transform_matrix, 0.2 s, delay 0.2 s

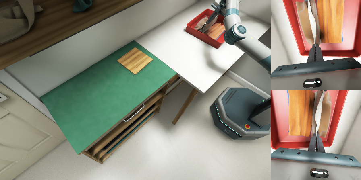R 746 -120 128, 27 0 -96, 96 -1 27, 3. L 747 57 127, 28 0 -96, -96 1 -28, 3. Base. Camera 363 1309 903, 37 -37 -85, -70 -71 0
right matrix: 0.007 0.962 0.274 0.746 1.000 -0.007 -0.002 -0.120 0.000 0.274 -0.962 0.128; gripper: 0.003
left matrix: -0.005 -0.961 0.275 0.747 -1.000 0.005 -0.001 0.057 0.000 -0.275 -0.961 0.127; gripper: 0.003
base: 0.000 0.000 0.000

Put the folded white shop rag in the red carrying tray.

right matrix: 0.008 0.945 0.326 0.724 1.000 -0.008 -0.001 -0.121 0.002 0.326 -0.945 0.111; gripper: 0.005
left matrix: -0.005 -0.947 0.321 0.726 -1.000 0.003 -0.006 0.058 0.004 -0.321 -0.947 0.111; gripper: 0.000
